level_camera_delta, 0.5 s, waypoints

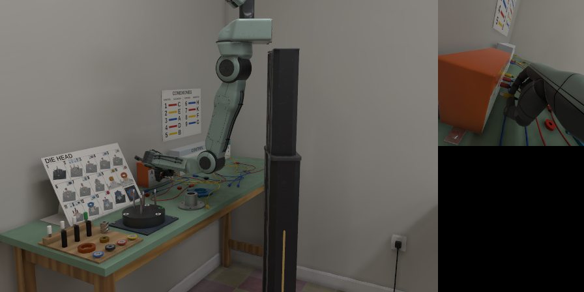R -301 544 2074, -11 87 48, 56 -35 75, 0, tips 22 41 129, 25 67 131, 8 53 76, -14 52 67. Base. Camera 586, 0 18 98, 100 0 0

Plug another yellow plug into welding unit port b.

R492499505500500500501t501509496i501492495m500500500r500500500 B500500500
